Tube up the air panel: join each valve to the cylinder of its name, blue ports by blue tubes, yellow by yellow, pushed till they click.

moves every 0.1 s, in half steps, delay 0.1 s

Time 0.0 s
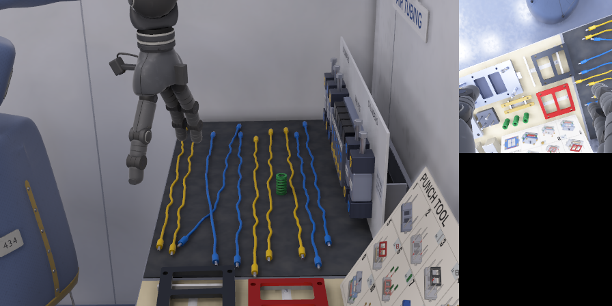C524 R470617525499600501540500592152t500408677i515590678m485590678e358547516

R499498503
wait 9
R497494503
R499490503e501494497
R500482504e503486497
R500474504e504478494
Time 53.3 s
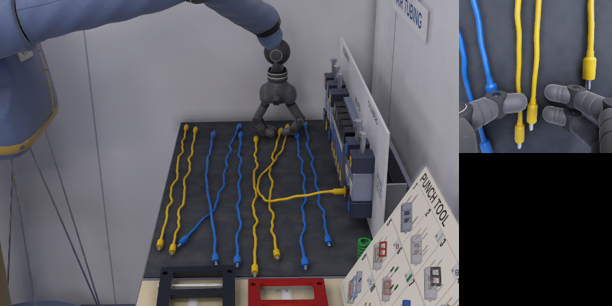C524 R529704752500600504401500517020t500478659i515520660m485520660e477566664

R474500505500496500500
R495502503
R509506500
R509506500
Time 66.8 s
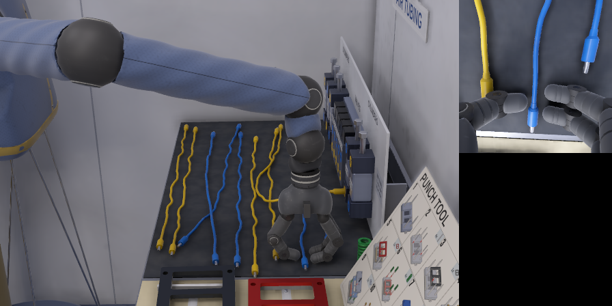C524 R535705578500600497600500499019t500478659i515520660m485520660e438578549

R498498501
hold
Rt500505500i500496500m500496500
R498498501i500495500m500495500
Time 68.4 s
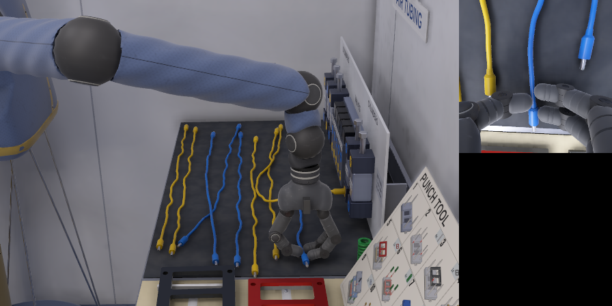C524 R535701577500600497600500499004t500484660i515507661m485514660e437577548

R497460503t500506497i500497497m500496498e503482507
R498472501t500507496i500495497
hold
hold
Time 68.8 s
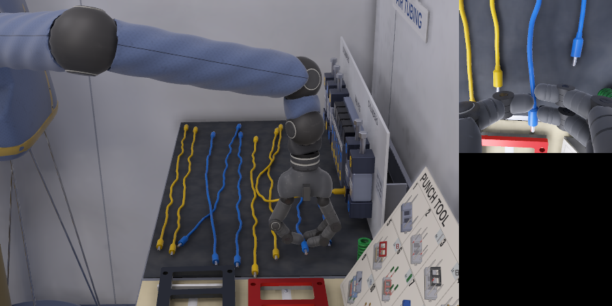C524 R535695577500600497600500499002t500486659i515508660m485513659e436573548

Rt500505497
R498494505
R497478508
R497460512500498500500
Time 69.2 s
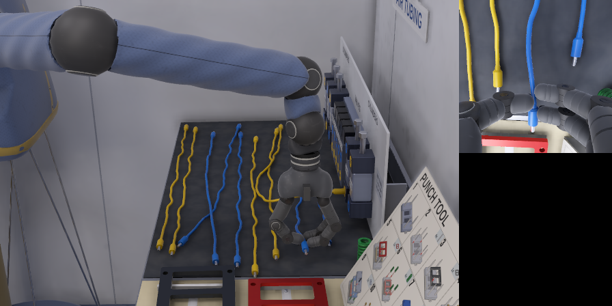C524 R535695578500600497600500499001t500486659i515508660m485513659e436573548

R498446519500494500500
R495438522498490501500
R494440525498480501500e503468512
R495444527501470502500e504468514
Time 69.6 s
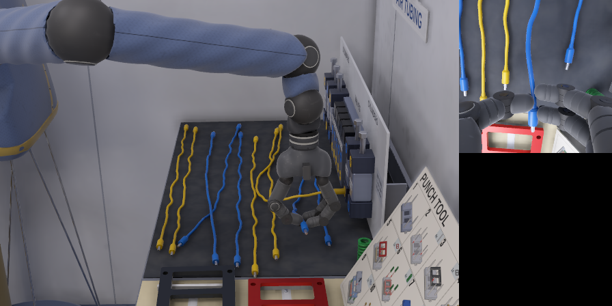C524 R534682582501600496600500508001t500486659i515508660m485513659e434566549

R495450527501464502500e503474512
R495456527500464500500e502478510
R493460528500464500500
R493462528500464500500
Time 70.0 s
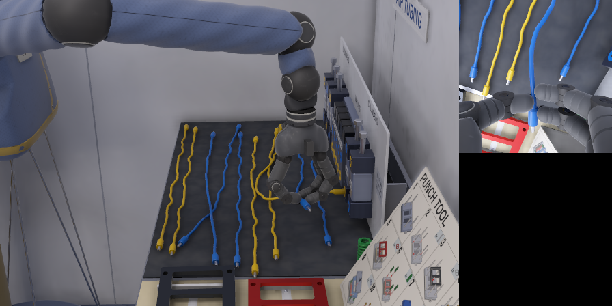C524 R534674587501600497595500532001t500486659i515508660m485513659e434561550

R493464528500464500500
R494466529501464502500
R492470530499464503500
R493472532500464500500e504480514
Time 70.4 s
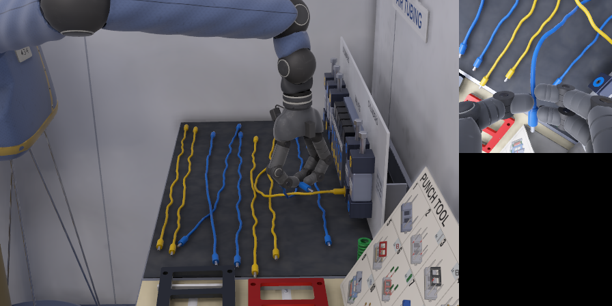C524 R532666593502600497581500559001t500486659i515508660m485513659e433555552

R492474535500464500500
R492474535500464500500
R493478536500464500500
R493480536500464500500
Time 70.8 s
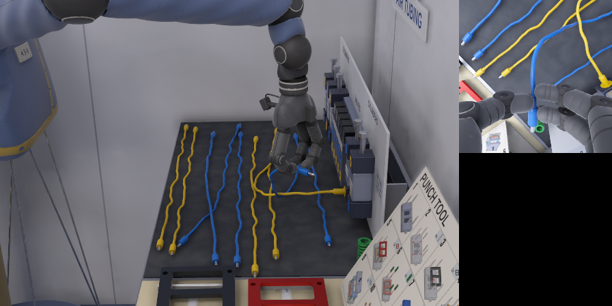C524 R531662600503600498564500577001t500486659i515508660m485513659e433551554

R493484538501464502500
R494484540501466502500
R496488544500466500500e511486519
R497490546500464500500
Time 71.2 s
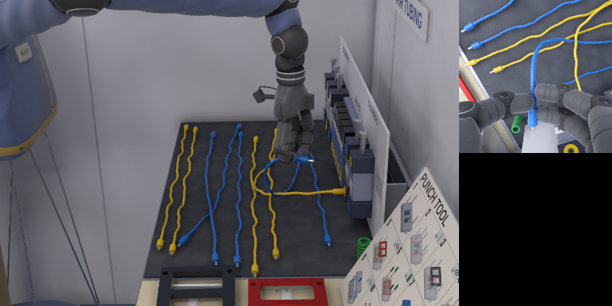C524 R530659608503600499541500591001t500487659i515508660m485513659e434549556

R500492547500464500500
R504496551500464500500
R511502557500466500500
R521508559500470500500
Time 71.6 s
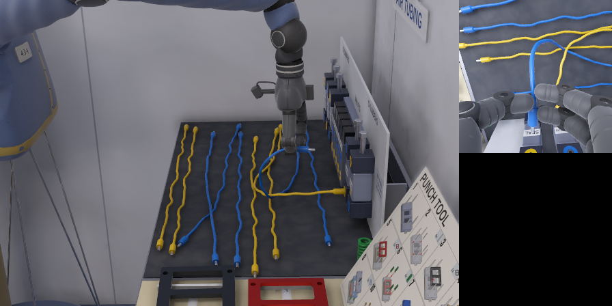C524 R532659620503600500512500599001t500487659i515508660m485513659e439545563

R536512554500480500500e542504549
R547516544e544508552
R547514529
R540510515
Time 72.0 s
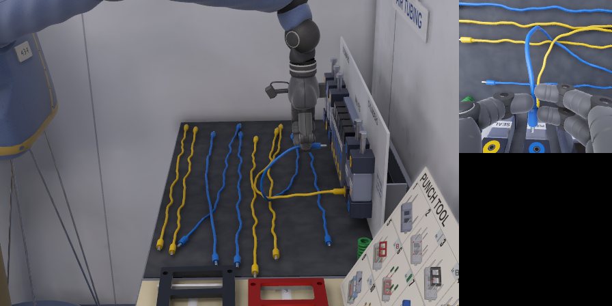C524 R541663629503600500503500600001t500487659i515508660m485513659e448546574

R530502508
R520500504
hold
R501496502
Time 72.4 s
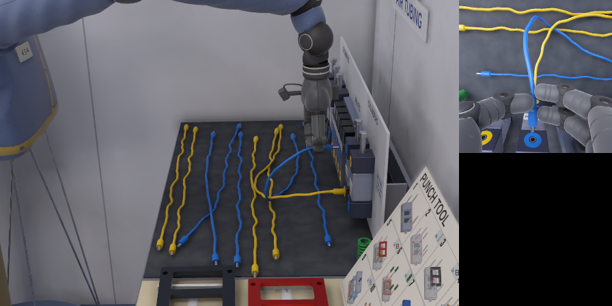C524 R546664630503600500503500600001t500487659i515508660m485513659e451548577

hold
hold
R505496502
R512494503
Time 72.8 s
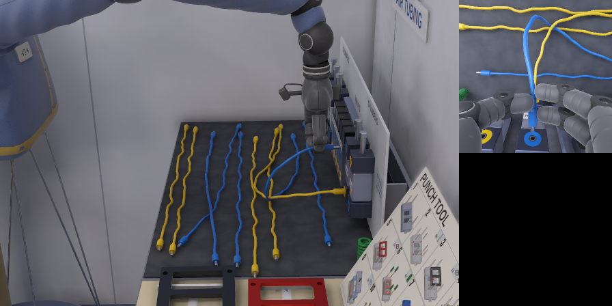C524 R547664630503600500503500600001t500487659i515508660m485513659e451548577

R512494503499498498500
R510496502
R507498501500500500500
R505502502
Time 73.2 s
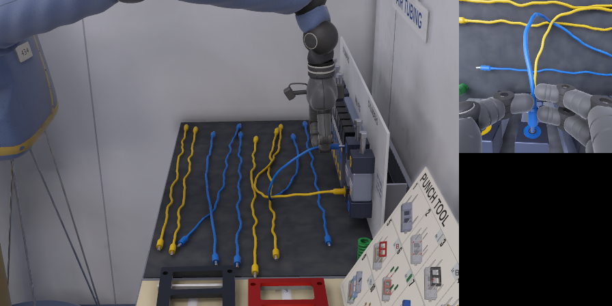C524 R550663630504600500502500600001t500487659i515508660m485513659e452548579

R503504503
R503502503
R503498503
R506496504m500497499
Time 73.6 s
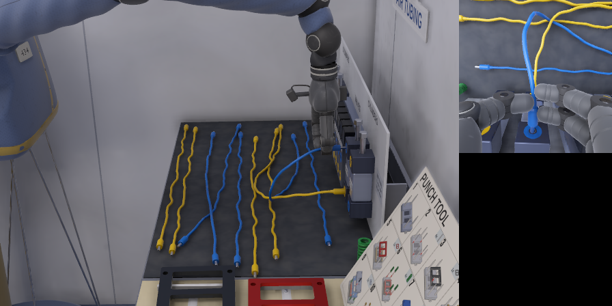C524 R551664630503600500502500600001t500487659i515508660m485513659e453549580

hold
hold
hold
hold
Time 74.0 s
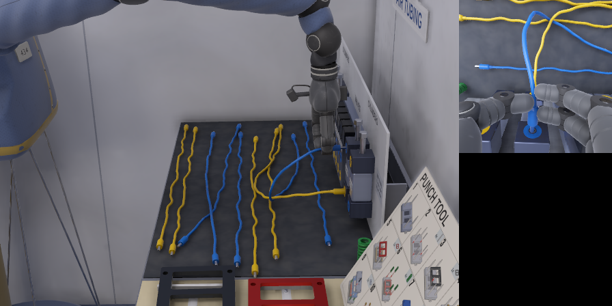C524 R551664630503600500503500600001t500487659i515508660m485513659e453549580

hold
hold
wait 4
R496494502
R490494502
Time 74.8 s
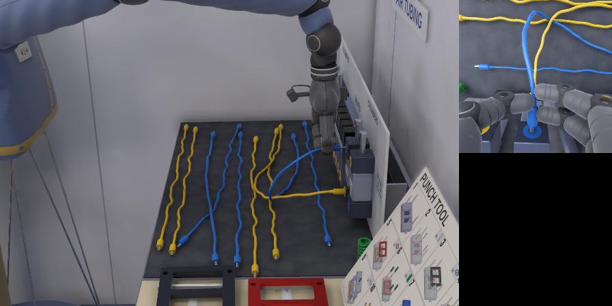C524 R551665630504600500503500600001t500487659i515508660m485513659e453549580

R483494501
R478496501t500504498i500496498
Ri500497498m500498499
R492496502
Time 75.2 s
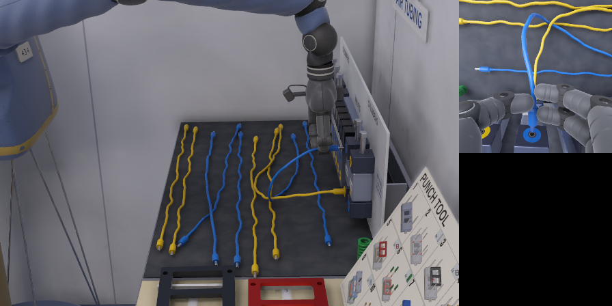C524 R549664630504600500502500600001t500487659i515508660m485513659e452549578

hold
hold
R502494504
R506492504
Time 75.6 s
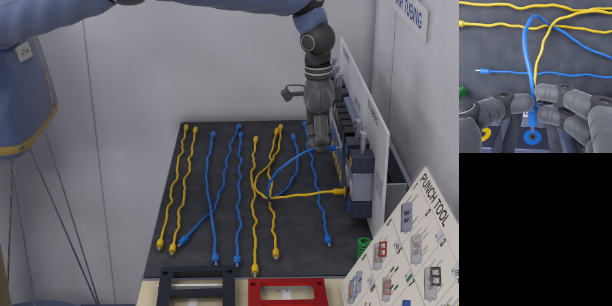C524 R548664630504600500502500600001t500487659i515508660m485513659e452549578

R506494504
R503496503
R503498501
R503502501e508502512
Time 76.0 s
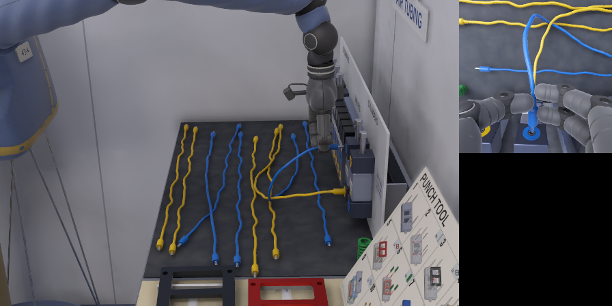C524 R549664630503600500502500600001t500487659i515508660m485513659e452549579

R503504503e508502512
R504500505e509508509
R505496502
R504496500
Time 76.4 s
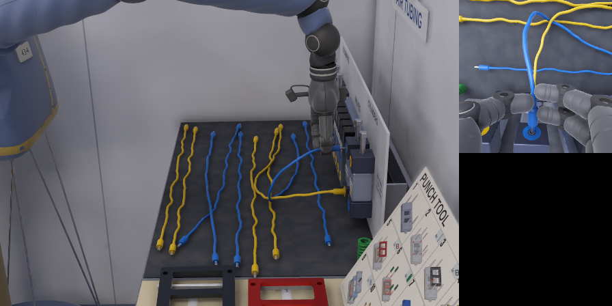C524 R551665630503600500503500600001t500487659i515508660m485513659e453548580

hold
R499496503t500503499m500499500
Rt500503498m500498499
Rt500502499i500498499m500499500
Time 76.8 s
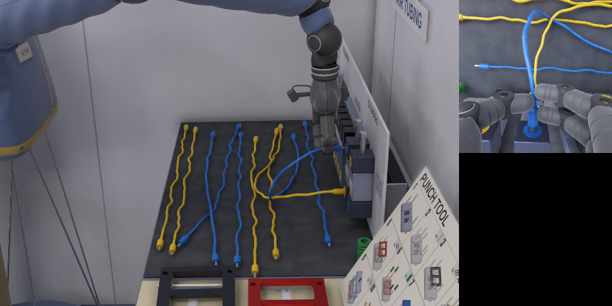C524 R551665630503600500502500600001t500487659i515508660m485513659e453549581

Rt500503498i500497498m500498499
R504496500t500506497i500495497m500496499
R508494498t500509495i500492496m500493497
R511494499t500511493i500490494m500492496
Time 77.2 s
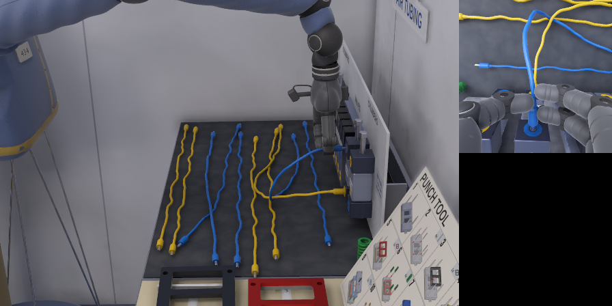C524 R552664630504600500502500600000t500487659i515507660m485513659e454549581

R512496501t500512492i500489494m500490495
R513498500t500513492
R515496500
R518496501
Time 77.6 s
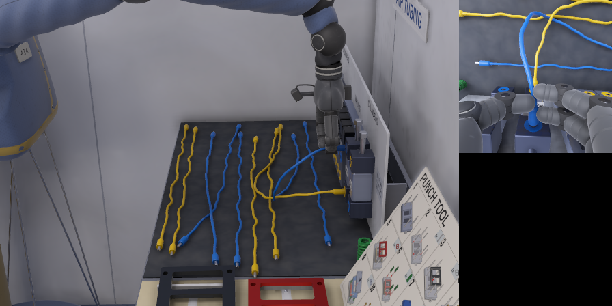C524 R554664630503600500502500600000t500488658i515507660m485512659e455549583

R518496501i500489494m500490495
R515496500
hold
R507496501
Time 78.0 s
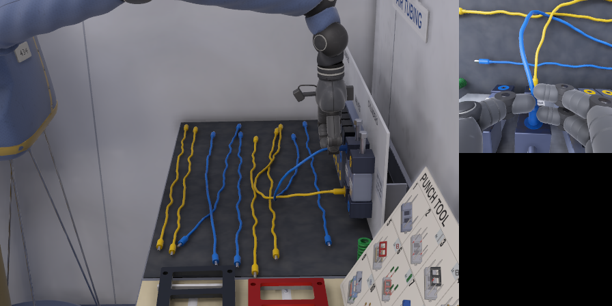C524 R555664630504600500502500600000t500488658i515507660m485512659e455550584

R499496503
R495496503
R492496502
R493496503
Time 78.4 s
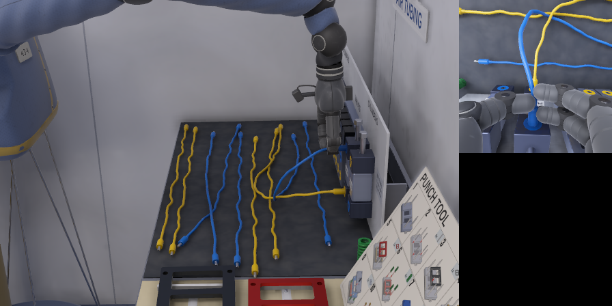C524 R554665630504600500502500600000t500488658i515507660m485512659e455549582

hold
Rm500490496
hold
hold
R496496502t500507494i500495495m500495497
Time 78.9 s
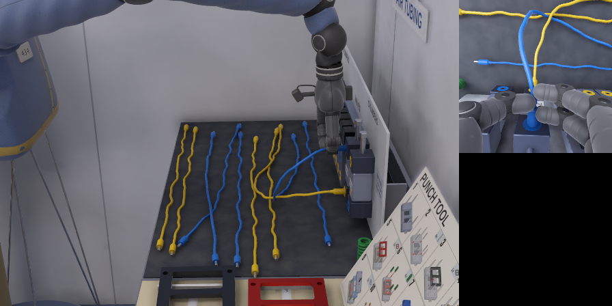C524 R554664630504600500502500600000t500488658i515506660m485511659e455549582

R498496501t500497499i500506499m500503500
R498494501t500490501i500513500m500509501
R496490502t500490501i500514500m500509501
R487482501t500492500m500508501
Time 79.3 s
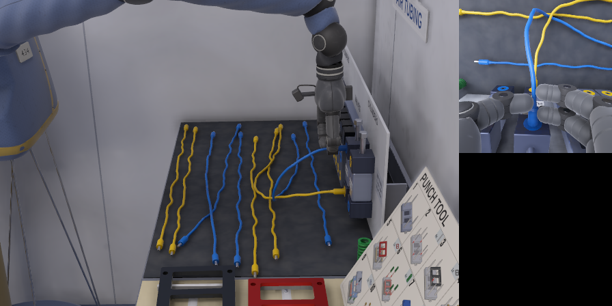C524 R554664630503600500502500600006t500484658i515512659m485514659e455549583

R477472498t500497499i500504500m500503500
R467458486t500500499
R462454471t500501500m500499500e472474473
R467472447497498499500
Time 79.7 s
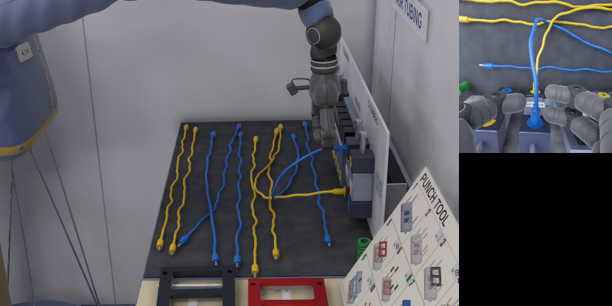C524 R550659628504600500503500600021t500477658i515521660m485521660e451546579

R474498426495498498500
R485532421493500499500
R496554429495500498500
R500570443495500498500e503540479
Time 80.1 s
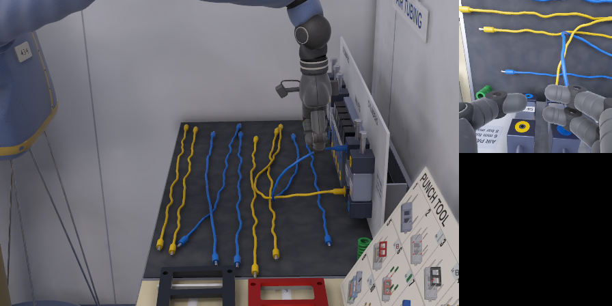C524 R545658614505600497502503600020t500478658i515521660m485520660e444545570

R501576449492500497500e507538486
R502580462494498496500e511560482
R499584470494498496500e511576477
R499580478
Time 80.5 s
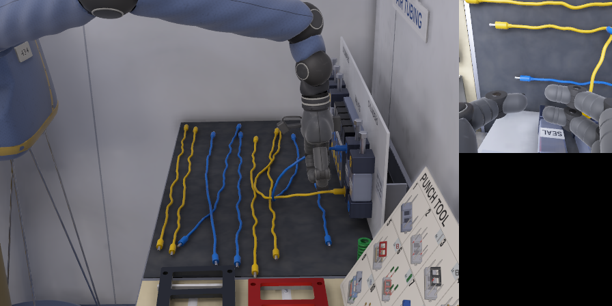C524 R545675602507600493501507600020t500478658i515521660m485520660e445554565

R500566487
R500550496
R497538499
R496528502
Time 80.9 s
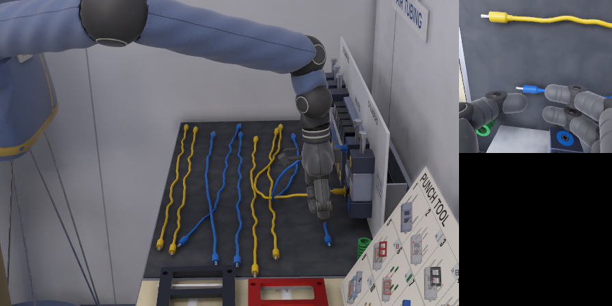C524 R546691598507599492501508600020t500478658i515521660m485520660e447565563

R498518501
hold
hold
R499496503
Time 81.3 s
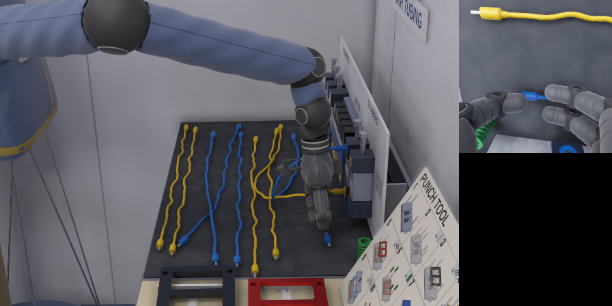C524 R546696598508599492501508600020t500478658i515521660m485520660e447568562

hold
R499498503
R503502503
R508506503
R510512502
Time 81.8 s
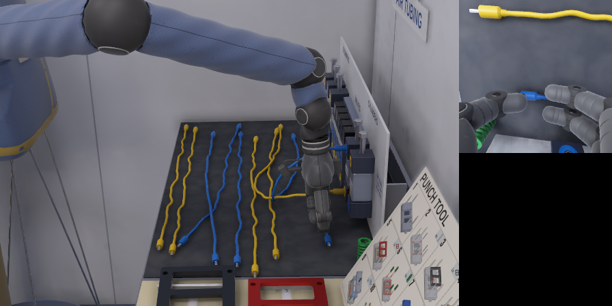C524 R547697598508599492501508600020t500478658i515521660m485520660e448569563

R509518500
R505522502e512538503
R503522501499502498500e511544499
R500520500
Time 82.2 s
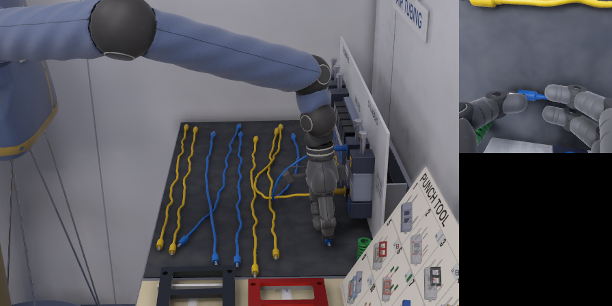C524 R549701598507599492501508600020t500478658i515521660m485520660e450572564

R495516503500500500500
R484514503
R473510504t500498504
R465508501t500497505
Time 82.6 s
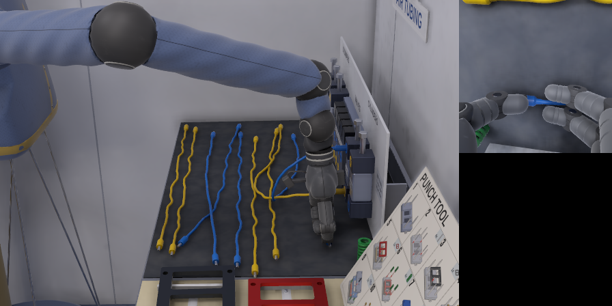C524 R547704598508599491502509600018t500480655i515521660m485520660e449575562

R465506501t500497505
R466500503m500501501
R464500503
R464498503i500501502
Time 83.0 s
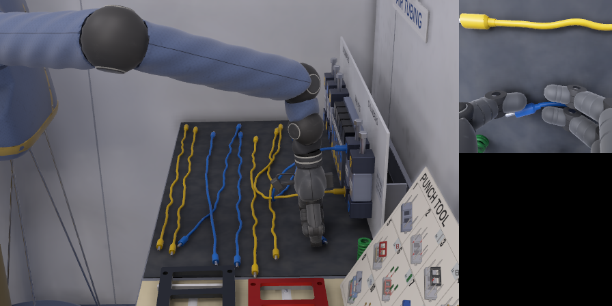C524 R541705598508599491502508600020t500477660i515520659m485519659e446575558

R468498502t500501499m500502502
R481492502
R495484503t500501498e502492504
R501470502m500502501
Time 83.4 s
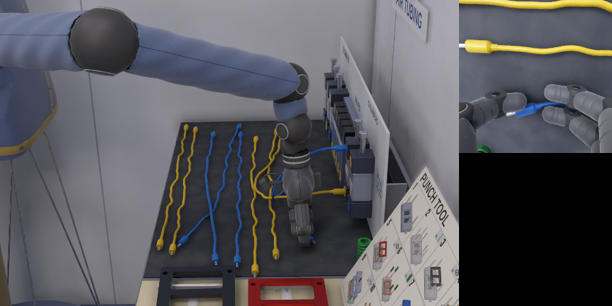C524 R536704598508599492502508600021t500477660i515521661m485520660e442574555

R499458503i500500499m500501500
R497454503m500500499
R496456502m500499499
R498470501
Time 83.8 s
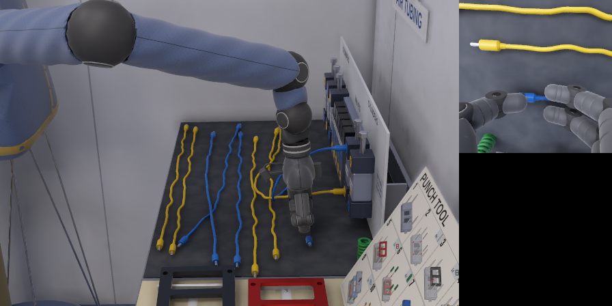C524 R536696598508599492502508600020t500478659i515520660m485521660e441570554

hold
hold
hold
R488480503
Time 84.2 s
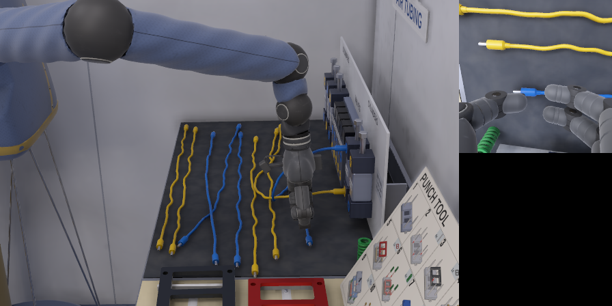C524 R536694598507599492502508600020t500478658i515521660m485521660e441569554

R478464506
R475458507500506500500e484482490
R474462505500514500500e489484494
R481470507501524502500e494494496
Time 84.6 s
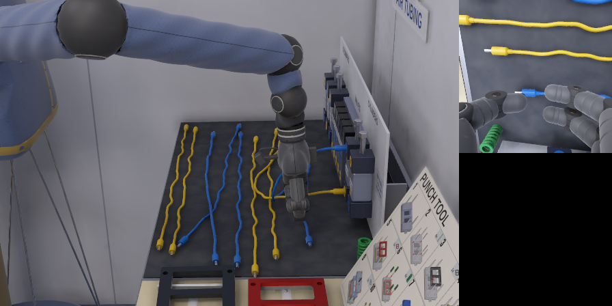C524 R532687599508599491505508600020t500478658i515521660m485521660e437565552

R489482505503532501500e503504501
R493486503503536501500e506506504
R493488503503538501500e506508504
R494490505503538501500e506508504
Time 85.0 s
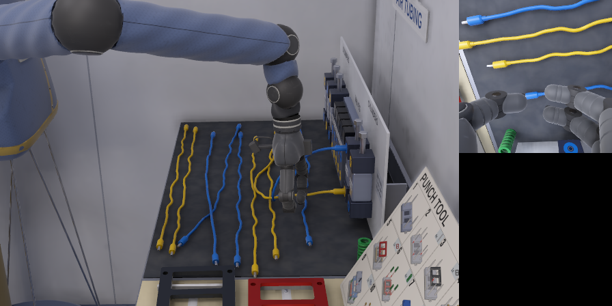C524 R530684599505599491525507597020t500478658i515521660m485521660e437565552

R494496507503536501500e510496511
R498500505502536499500e512486516
R502504504502536499500
R503506503502536499500
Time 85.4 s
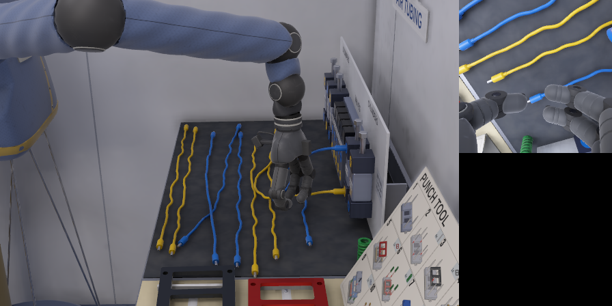C524 R529684600502600492554505584020t500478658i515521660m485521660e438563554

R503508501502536499500
R503506501502536499500
R503504503502536499500e509514505
R503504503502538499500
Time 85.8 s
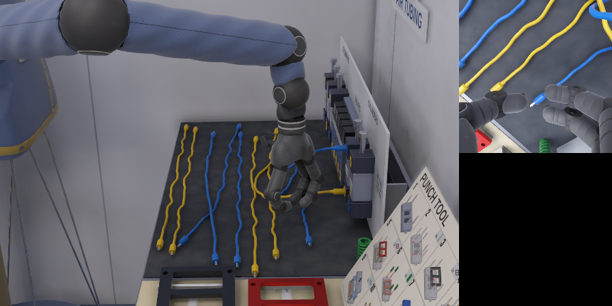C524 R530686600500600493575504566020t500478658i515521660m485521660e440566554

R503504503502538499500
R503508501502536499500
R503508503503536497500
R503506503503536497500e505514502
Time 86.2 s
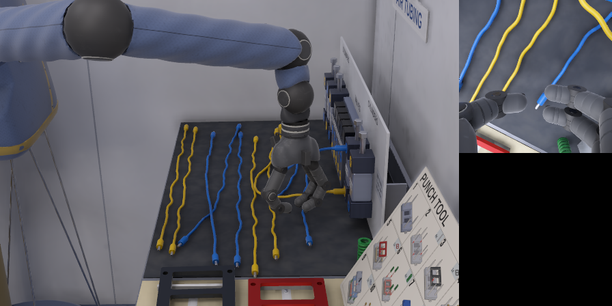C524 R531688600499600494589503545020t500478658i515521660m485521660e441569554

R503506501501536497500e506498508
R503506503501536497500e507492510
R504506505501536497500
R505506502501532497500
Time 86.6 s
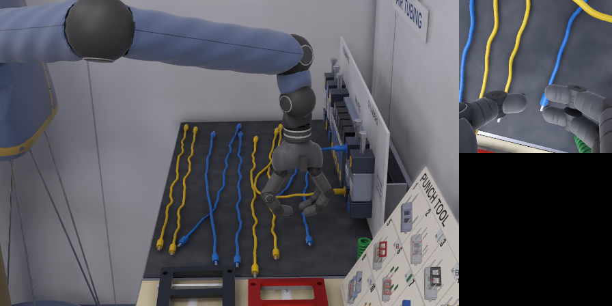C524 R532690600500600496598501519020t500478658i515521660m485521660e441569555

R504510500501526497500
R507514501502516499500
R512522503500508500500e515516513
R512522503e516512515
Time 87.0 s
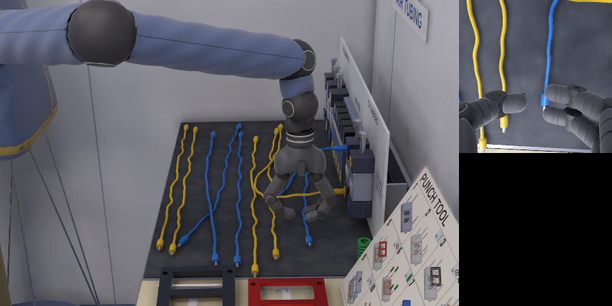C524 R534694600500600497600500499020t500478658i515521660m485521660e443572556

R510516502
hold
hold
R498496501
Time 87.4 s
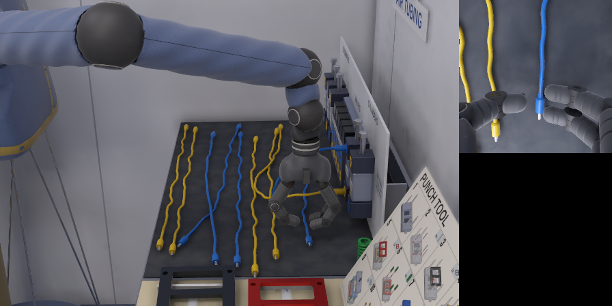C524 R537697600499600496600500498020t500478658i515521660m485521660e445573557

hold
R499498503
R505506502500498500500
R511516499500496500500
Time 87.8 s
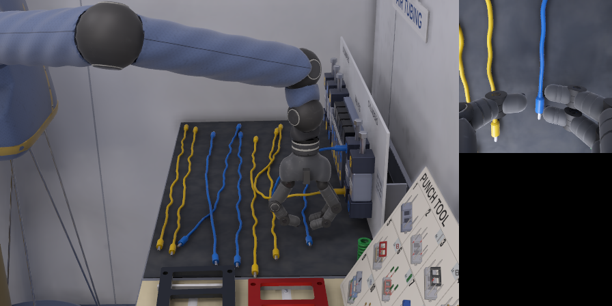C524 R537697600500600496600500498020t500478658i515521660m485521660e445573558

R508522498500494500500
R504524500
R503522501
R499516503
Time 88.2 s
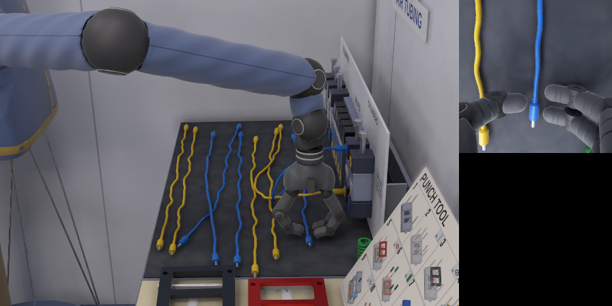C524 R539703600499600497600501501020t500478658i515521660m485521660e447576559

R497508503
hold
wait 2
R498498501t500505500i500495500m500495500
hold
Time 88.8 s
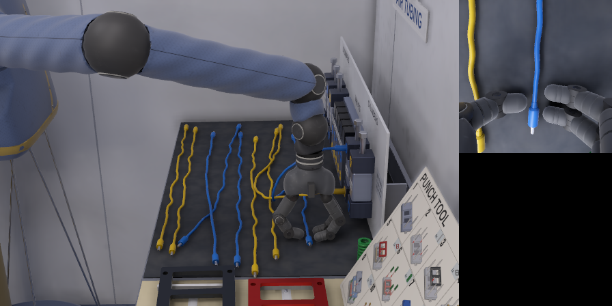C524 R539705600500600497600500501020t500478658i515520660m485521660e447578559

R498500501m500495500
Rt500503500i500496500m500495500
Rt500503500i500496501m500495500
R496498502t500503500i500496501m500495500
